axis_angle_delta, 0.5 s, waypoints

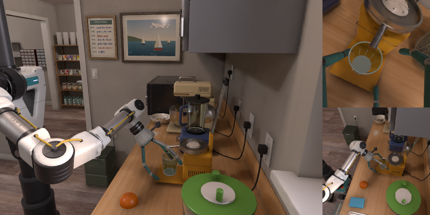R 652 -10 72, 65 -4 -76, -7 -100 0, 131, tips 0 -72 199, 62 36 200, -63 36 200. Camera 689 -831 571, -9 96 -27, 100 9 0

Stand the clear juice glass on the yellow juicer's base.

position: -6.0 -1.4 5.5; rotation: -0.57 0.39 0.72 9.1; gripper: 13.1; thumb: 0.0 0.0 0.0; index: 0.0 0.0 0.0; middle: 0.0 0.0 0.0
